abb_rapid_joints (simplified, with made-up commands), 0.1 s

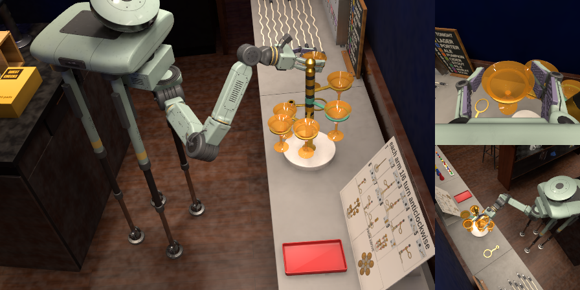R joints 47 87 -42 110 -107 71 24, 800 100 1215, 78 54 -31, 57 -82 1, 87. Torso joints 599. Base. Camera 1134 -1266 2209, -35 62 -70, 92 38 -12
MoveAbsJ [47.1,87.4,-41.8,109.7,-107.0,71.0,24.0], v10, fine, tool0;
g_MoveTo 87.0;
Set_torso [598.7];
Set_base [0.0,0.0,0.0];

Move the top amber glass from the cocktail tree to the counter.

MoveAbsJ [47.0,87.4,-41.9,109.7,-107.0,71.0,24.1], v10, fine, tool0;
g_MoveTo 86.0;
